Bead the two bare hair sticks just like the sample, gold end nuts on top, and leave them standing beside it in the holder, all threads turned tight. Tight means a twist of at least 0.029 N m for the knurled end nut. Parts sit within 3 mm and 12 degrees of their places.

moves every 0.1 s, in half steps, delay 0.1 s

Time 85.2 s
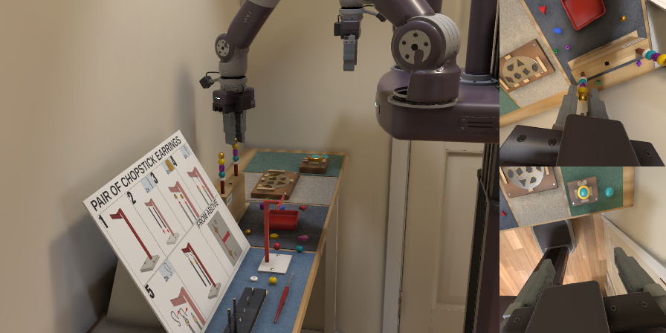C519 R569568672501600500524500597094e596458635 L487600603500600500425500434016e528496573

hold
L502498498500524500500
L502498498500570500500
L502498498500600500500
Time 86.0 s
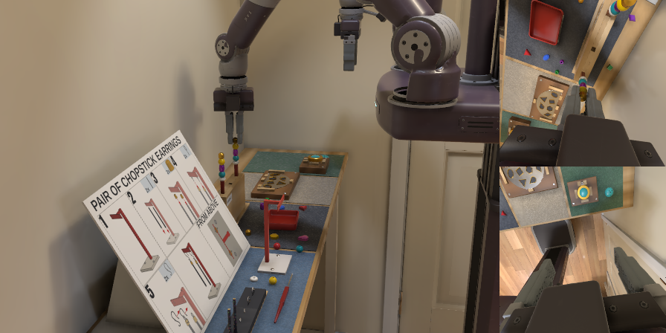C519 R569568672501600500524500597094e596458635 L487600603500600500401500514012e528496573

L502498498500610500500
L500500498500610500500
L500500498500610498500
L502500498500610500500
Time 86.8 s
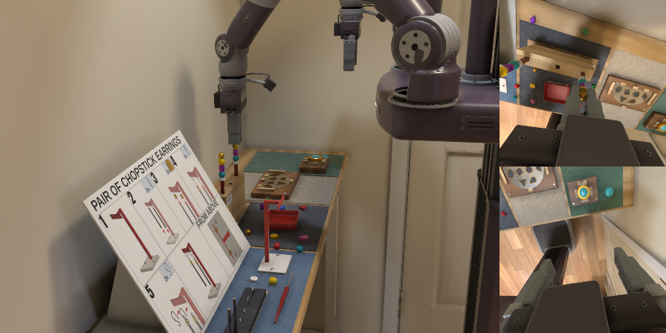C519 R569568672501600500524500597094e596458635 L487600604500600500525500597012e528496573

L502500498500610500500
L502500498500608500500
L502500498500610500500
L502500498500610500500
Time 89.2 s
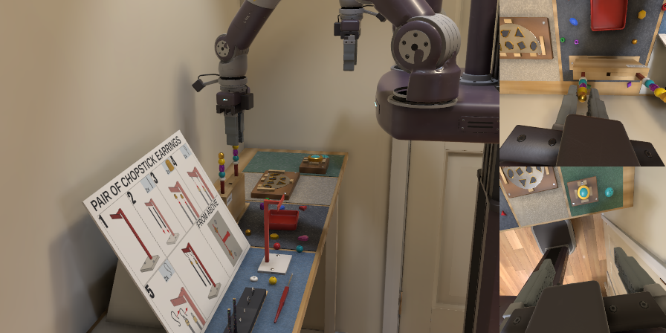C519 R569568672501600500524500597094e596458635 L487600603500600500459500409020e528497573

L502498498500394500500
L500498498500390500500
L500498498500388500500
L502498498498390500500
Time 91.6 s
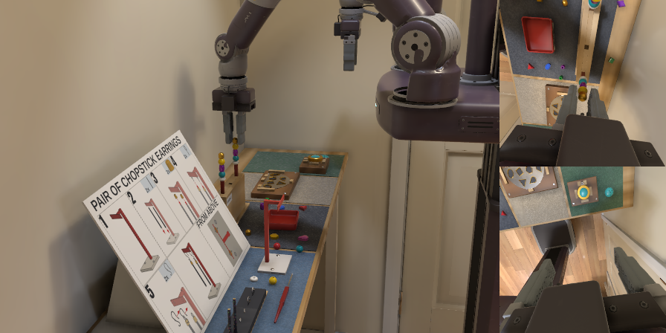C519 R569568672501600500524500597094e596458635 L487600603500600500402500519020e528497573

L500498498500390502500
L500498498500398502500
L502498498500436500500
L502498498500478500500
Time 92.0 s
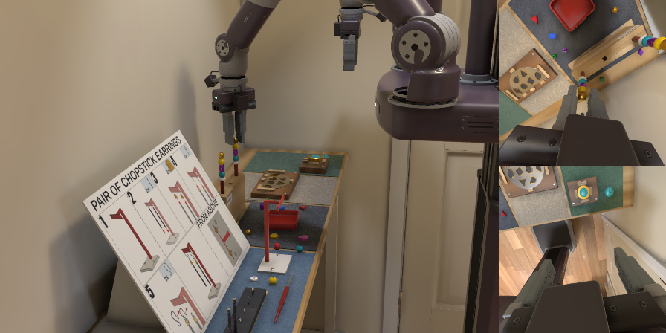C519 R569568672501600500524500597094e596458635 L487600603500600500414500450020e528496573

hold
L502498498500502500480
hold
hold
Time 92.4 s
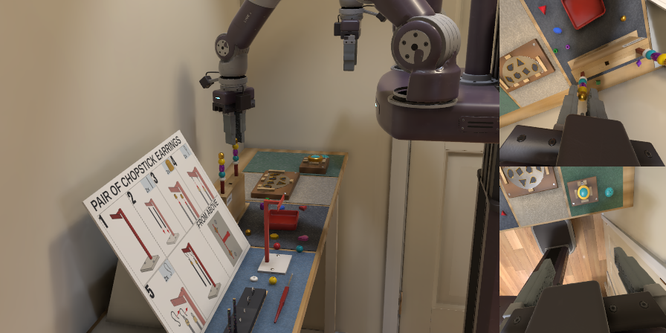C519 R569568672501600500524500597094e596458635 L487600603500600500425500434012e528496573

hold
L502498498500506500500
L502498498500546500500
L502498498500588500500
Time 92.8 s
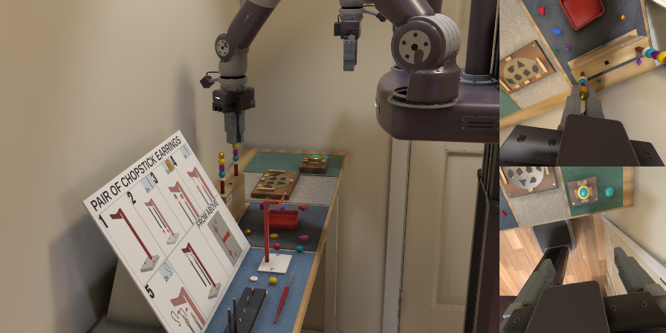C519 R569568672501600500524500597094e596458635 L487600603500600500420500440012e528496573

L502498498500606500500
L502498498500608500500
L502498498502610500500
L502498498502610500500
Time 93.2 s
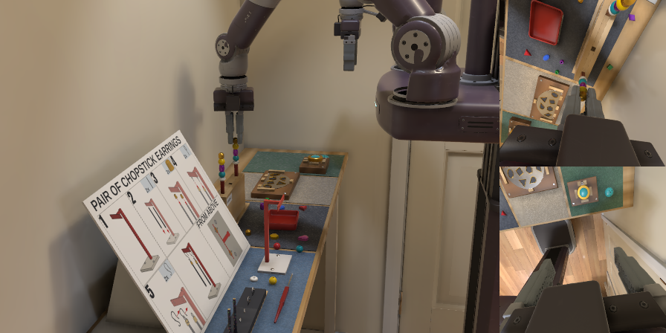C519 R569568672501600500524500597094e596458635 L487600604500600500400500505012e528496573

L500498498500608500500
L500498498500610500500
L502498498500610500500
L502498498500610500500
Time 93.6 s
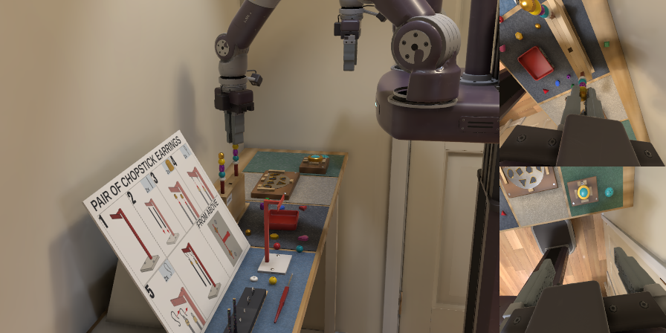C519 R569568672501600500524500597094e596458635 L487600603500600500436500577012e528496573

L502498498500610500500
L502498498500610500500
L502498498500610500500
L502498498500610500500
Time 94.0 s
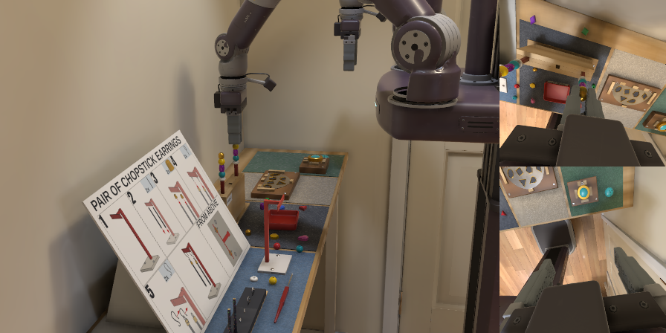C519 R569568672501600500524500597094e596458635 L487600603500600500524500597012e528496573

L502498498500610500500
L502498498500610500500
L500498498500610500500
L500498498500610500500
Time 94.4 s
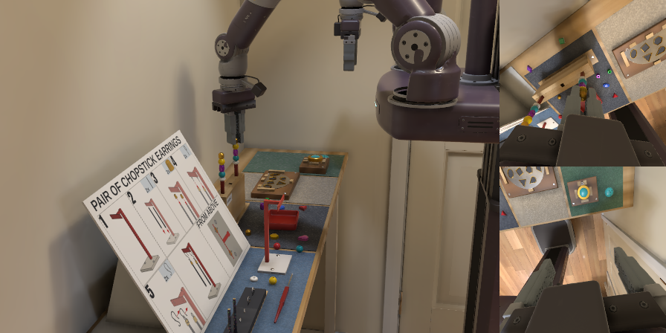C519 R569568672501600500524500597094e596458635 L487600603500600500589500547012e528497573

L502498498500610500500
L502498498500608500500
L502498498502610500500
L502498498502610500500
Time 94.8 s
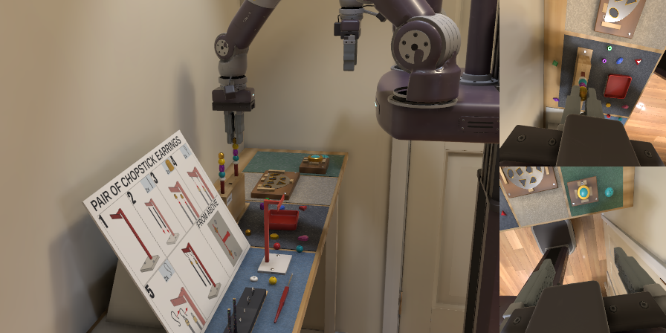C519 R569568672501600500524500597094e596458635 L487600603501600499594499465012e528497573

L502498498500608502500
L502498498500610502500
L502498498500610500500
L500498498500608500500
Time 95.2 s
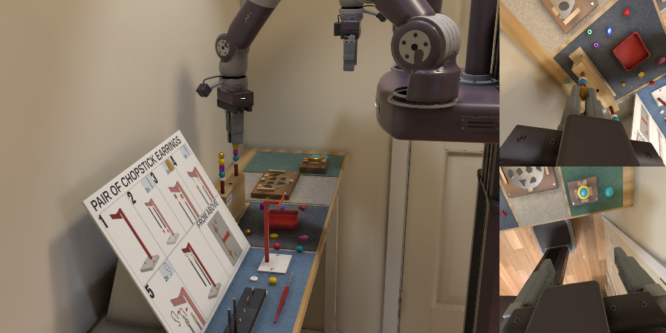C519 R569568672501600500524500597094e596458635 L487600603500600500537500407012e528496573

L500498498500610500500
L502498498502604500500
L502498498502562500500
L502498498500522500500
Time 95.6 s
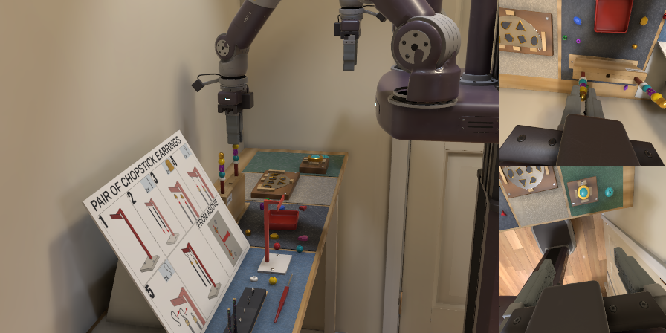C519 R569568672501600500524500597094e596458635 L487600603500600500463500407012e528497573

hold
hold
L502498498500500500510
L502498498500500500508
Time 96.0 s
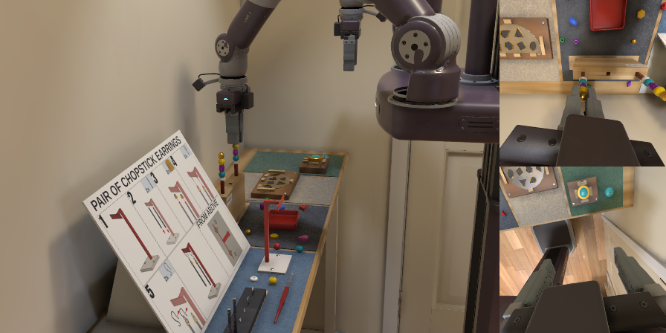C519 R569568672501600500524500597094e596458635 L487600603500600500459500409012e528497573

hold
hold
L500498498502474500500
L500498498502430500500
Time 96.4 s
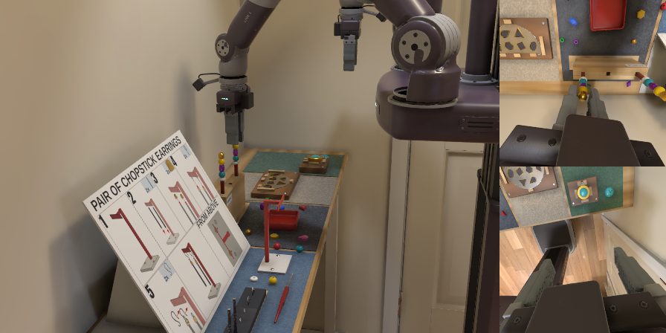C519 R569568672501600500524500597094e596458635 L487600604500600500461500408020e528497573

L502498496500400500500
L502498498500392500500
L502498498500392500500
L502500498500390500500
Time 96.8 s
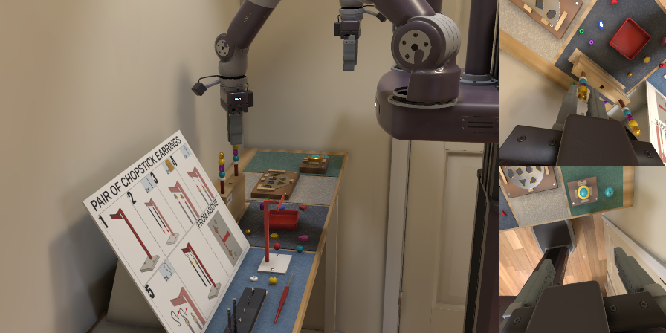C519 R569568672501600500524500597094e596458635 L487600603500600500533500405020e528496573

L502500498500388500500
L502498498500390500500
L502498498500392500500
L502498498500390500500
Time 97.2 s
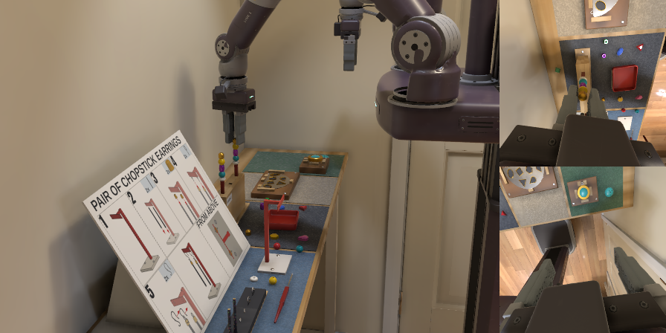C519 R569568672501600500524500597094e596458635 L487600603500600500592500462020e528496573

L502498498500390500500
L502498498500390498500
L502498498500390498500
L500498498500390500500
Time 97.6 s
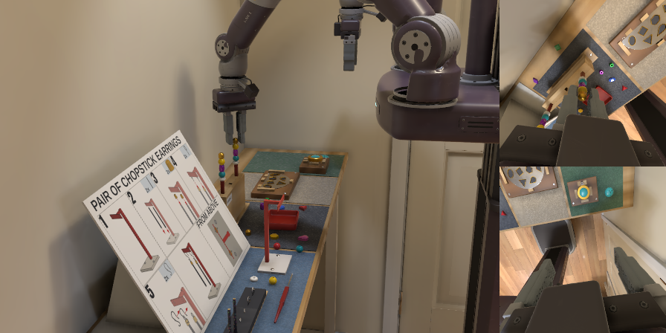C519 R569568672501600500524500597094e596458635 L487600603500600500590500543020e528497573

L502498498500390500500
L502498498500390500500
L502498498500390500500
L502498498500392500500e498496502
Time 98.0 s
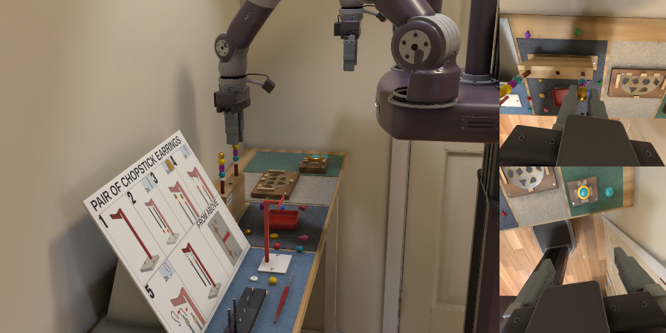C519 R569568672501600500524500597094e596458635 L487600603500600500539500592020e528497573

Re502504498 L502498498500390500500e498494502
L502500498500390502500
L502500498500390500500
L502496498502390500500
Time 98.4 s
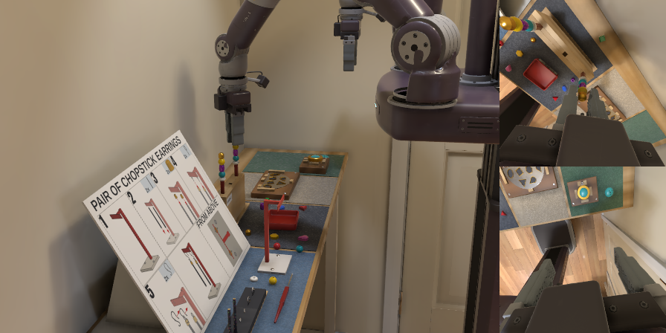C519 R569568672501600500524500597094e596459635 L487600603500600500448500586020e528496574

L502498498500390500500
L502498498500390500500
L500498498500392502500
L502498498500390502500
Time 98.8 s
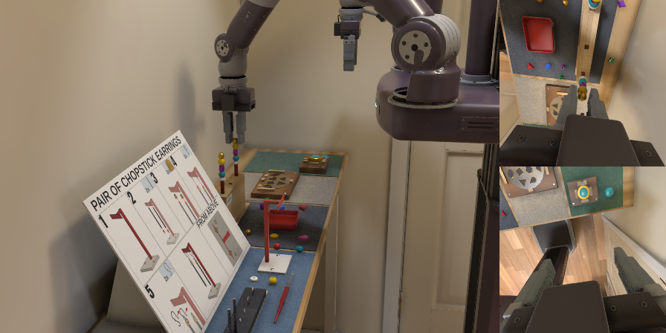C519 R569568672501600500524500597094e596459635 L487600603500600500402500519020e528496574

L502498498500390500500
L502498498500392500500
L502498498500416500500
L502498498500458500500
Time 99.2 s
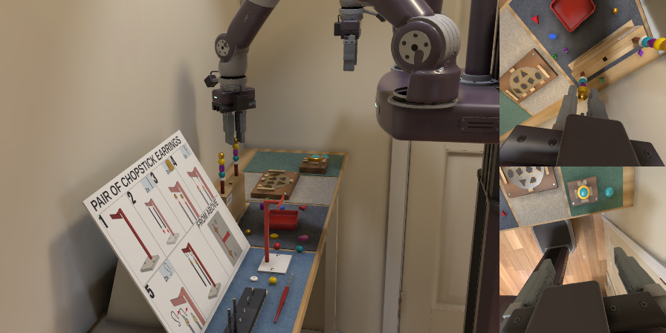C519 R569568672501600500524500597094e596459635 L487600603500600500418500443020e528496574

hold
hold
L502500498500502502480
hold
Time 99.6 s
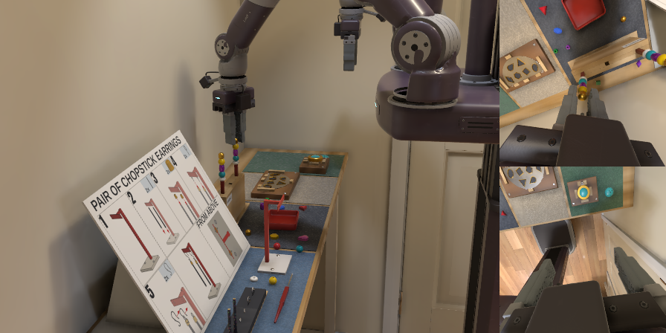C519 R569568672501600500524500597094e596459635 L487600603500600500425500434019e528496574

L502498498
hold
L500498498500524500500
L502498498500570500500
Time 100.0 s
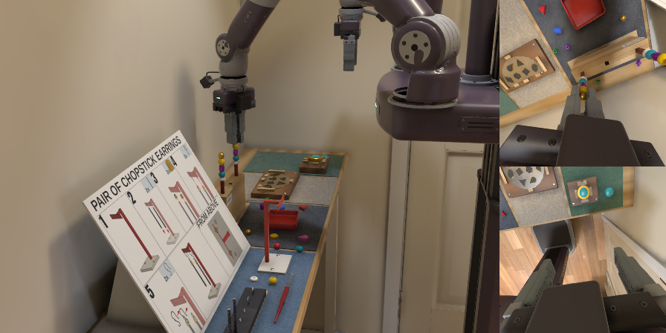C519 R569568672501600500524500597094e596459635 L487600603500600500425499434012e528496574

L502498498502600500500
L502498498502608500500
L502498498500608500500
L502498498500610500500
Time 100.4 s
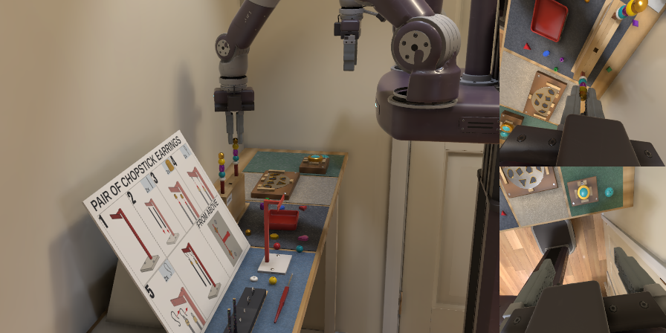C519 R569568672501600500524500597094e596459635 L487600603500600500400500505012e528496573

L502498498500610500500
L500498498500610500500
L502498498500608500500
L502498498500610500500
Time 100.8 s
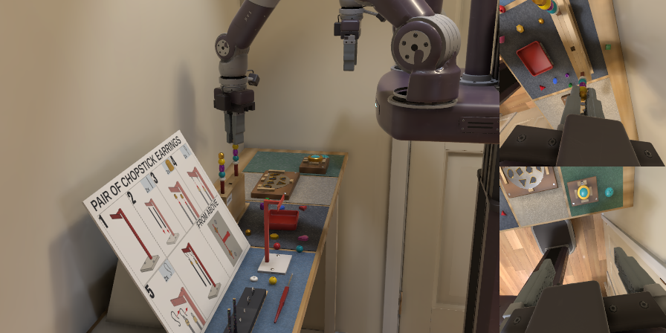C519 R569568672501600500524500597094e596459635 L487600603500600500437500577012e528496573

L502498498500610500500
L502498498500608500500
L500498498500610500500
L500498498500610500500
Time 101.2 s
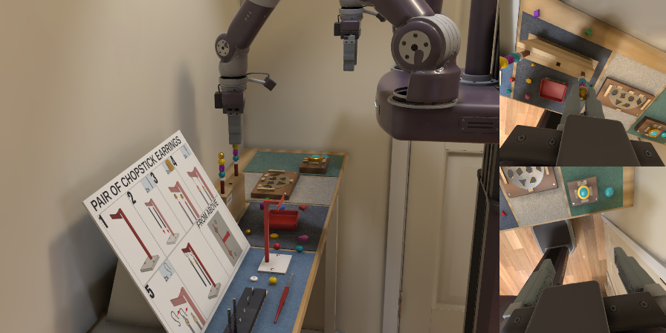C519 R569568672501600500524500597094e596459635 L487600603500600500514500599012e528496573

L502498498500610500500
L502498498500610500500
L502498498500610500500
L502498498500610500500
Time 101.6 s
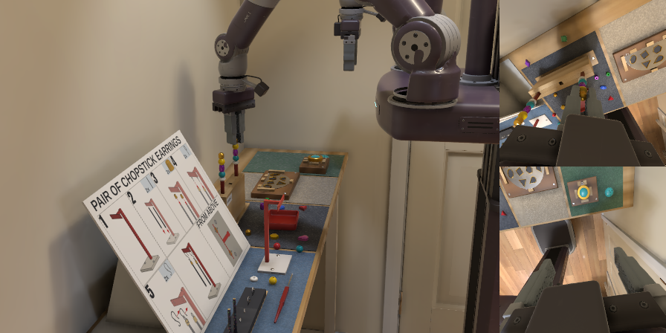C519 R569568672501600500524500597094e596459635 L487600603500600500577500564012e528496573

L502498498500610500500
L502498498500610500500
L502498498500610500500
L502498498500610500500
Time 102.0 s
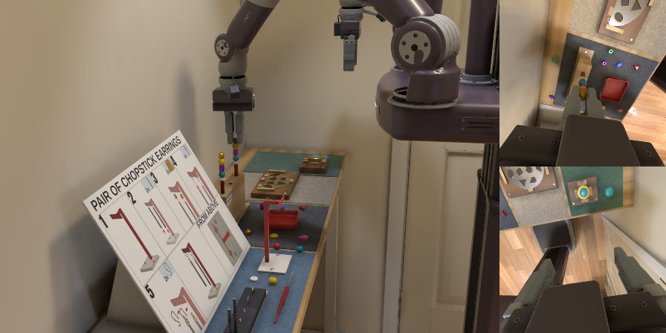C519 R569568672501600500524500597094e596459635 L487600603500600500597499476012e528496574

L502498498502610500500
L502498498502610500500
L502498498500610500500
L502498498500610502500
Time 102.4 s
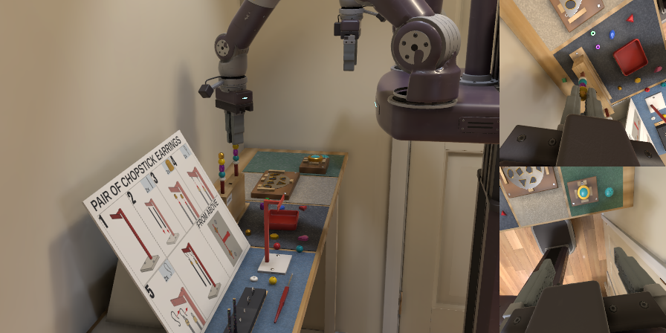C519 R569568672501600500524500597094e596459635 L487600603500600500547500412012e528496573

L500498498502608500500
L500498498500610500500
L502498498500586500500
L502498498500540500500
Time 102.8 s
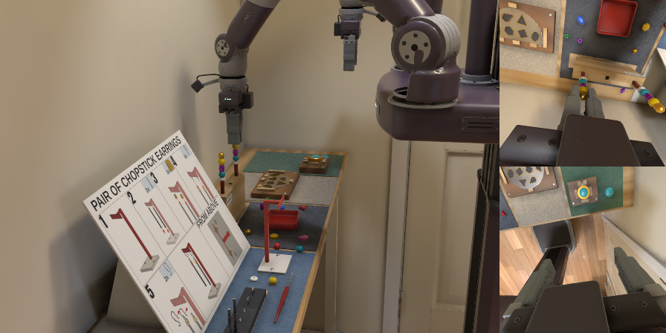C519 R569568672501600500524500597094e596459635 L487600603500600499468499405012e528496574

hold
hold
L502498498502500500510
L502498498502500500508
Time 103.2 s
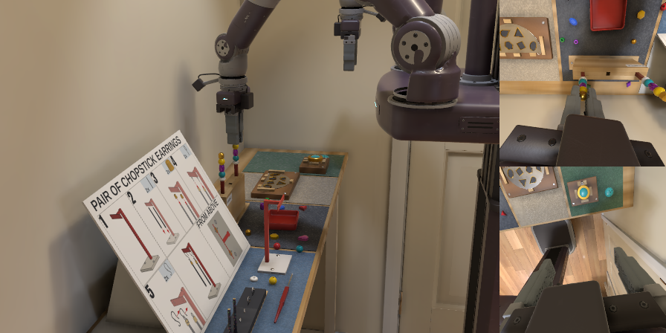C519 R569568672501600500524500597094e596459635 L487600603500600500459500409013e528496574

L502498498500500500500
hold
L502498498500492500500
L502498498500454500500
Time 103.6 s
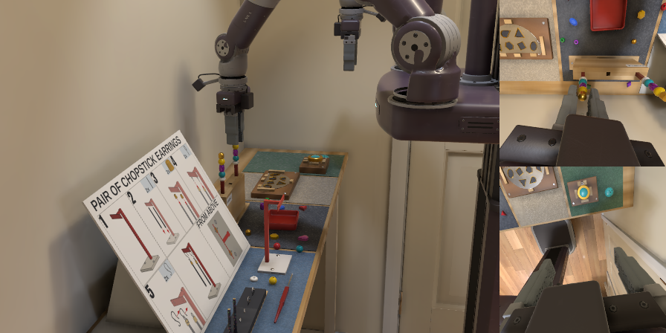C519 R569568672501600500524500597094e596459635 L487600603500600500459500409020e528496573

L500498498500412500500
L500498498500394500500
L502498498500390500500
L502498498500390500500
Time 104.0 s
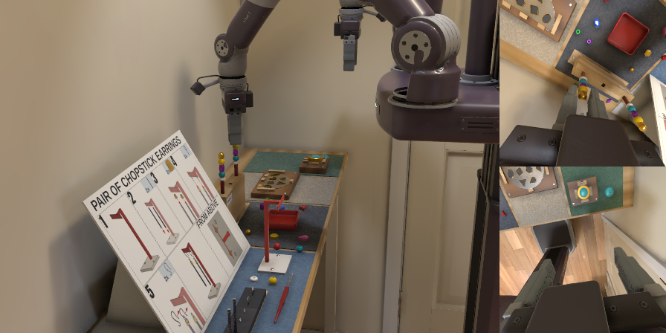C519 R569568672501600500524500597094e596459635 L487600603500600500523500403020e528496573

L502498498500392500500
L502498498500390500500
L502498498500388500500
L502498498500390500500
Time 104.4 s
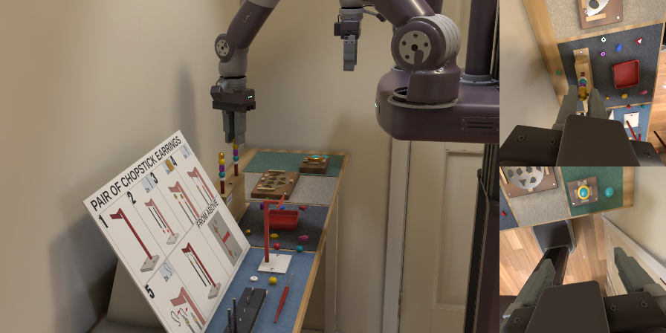C519 R569568672501600500524500597094e596459635 L487600603500600500582500443020e528496573

L502498498500390500500
L502500498500390500500
L502500498500392500500
L502498498500390500500
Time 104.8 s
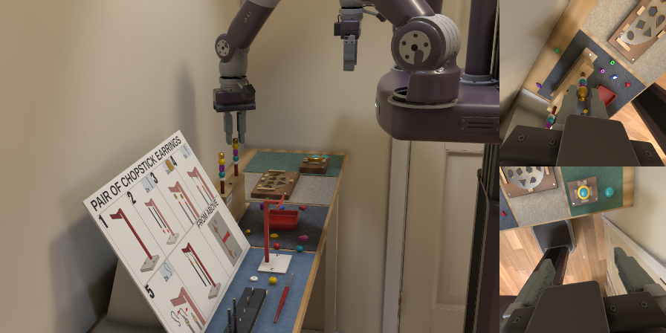C519 R569568672501600500524500597094e596459635 L487600603500600500595500533020e528496573

L502498498500388498500
L502498498500390498500
L500498498500392500500
L500498498500392500500
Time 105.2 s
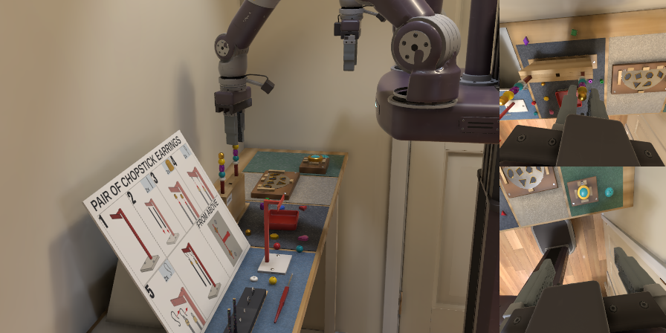C519 R569568672501600500524500597094e596459635 L487600603500600500539500592020e528496573

L502498498500390500500
L502498498500390500500
L502498498500392502500
L502498498500390502500
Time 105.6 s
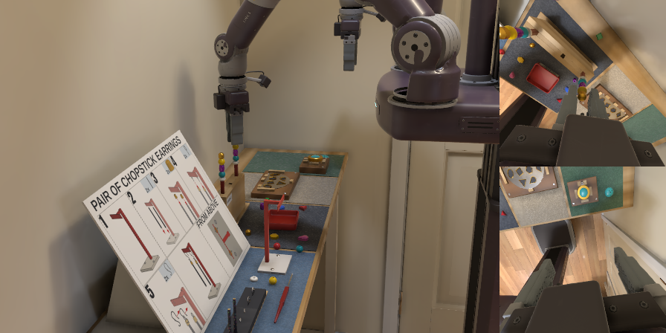C519 R569568672501600500524500597094e596459635 L487600603501600500467500595020e528497573

L502498498502390500500
L502498498502392500500
L502498498500392500500
L502498498500390500500
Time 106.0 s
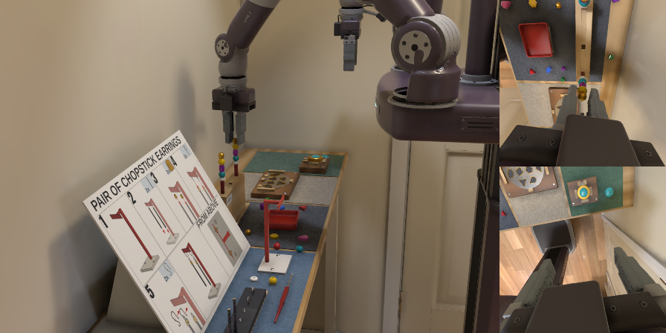C519 R569568672501600500524500597094e596459635 L487600603500600500405500530020e528496573

L502498498500390500500
L502498498500390500500
L500500498500398500500
L500500498500436500500
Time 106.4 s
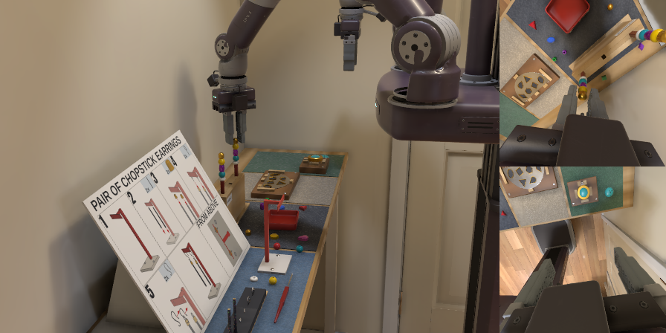C519 R569568672501600500524500597094e596459635 L487600603500600500414500450020e528496573

L502498498
L502498498500498502500
L502498498500500502480
hold
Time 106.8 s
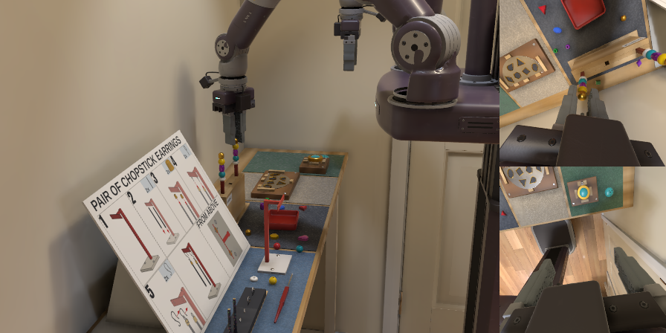C519 R569568672501600500524500597094e596459635 L487600603500600500425500434020e528496573

hold
hold
L502498498500508500500
L502498498500546500500
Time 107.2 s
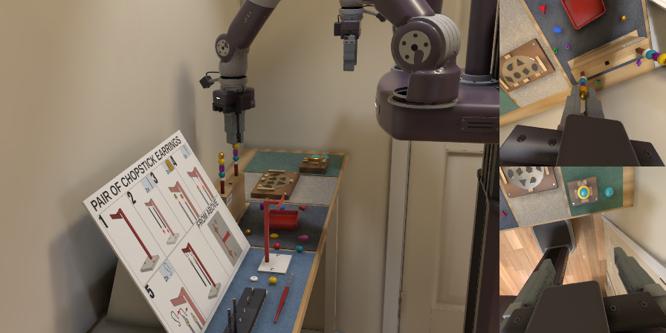C519 R569568672501600500524500597094e596459635 L487600603500600500424500435012e528496573

L502498498500588500500
L502498498500608500500
L502498498500608500500
L502498496500608500500
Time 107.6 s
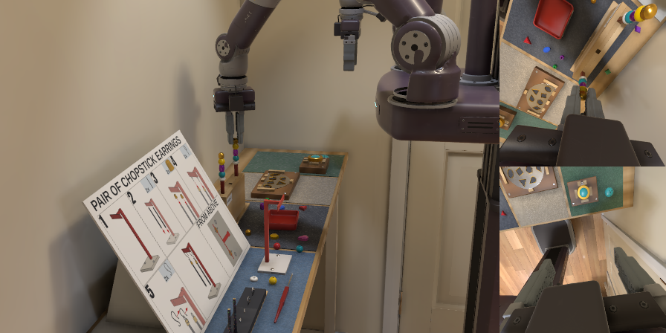C519 R569568672501600500524500597094e596459635 L487600604500600500400500494012e528496573

L502498496500610500500
L502498498500610500500
L502498498500610500500
L500498498500610500500
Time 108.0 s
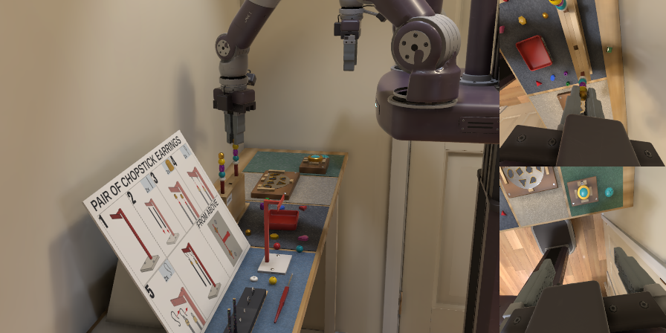C519 R569568672501600500524500597094e596459635 L487600603500600500429500570012e528496573

L500498498500610500500
L502498498500610500500
L502498498500610500500
L502498498500610502500
